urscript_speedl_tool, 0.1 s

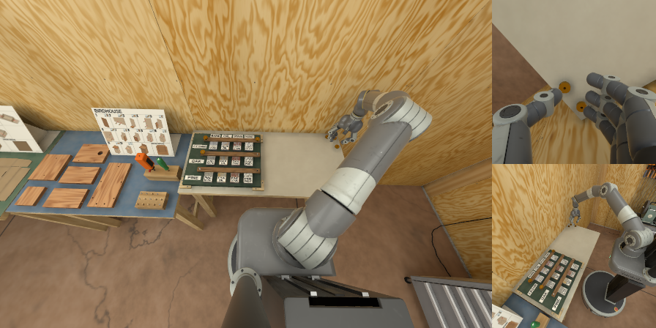R 563 784 629, 0 100 0, -75 0 66, 36, tips 0 -30 176, 30 27 178, 0 29 178, -30 28 178. Base. Camera 878, 0 87 50, 100 0 0

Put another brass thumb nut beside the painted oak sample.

speedl(in_tool([-0.054, -0.067, 0.110, 0.00, 0.03, -0.59]), a=5)
rq_move(196)
set_thumb([0.000, 0.000, 0.000])
set_index([0.000, 0.000, 0.000])
set_middle([0.000, 0.000, 0.000])
set_ring([0.000, 0.000, 0.000])
set_base([0.000, 0.000, 0.00])
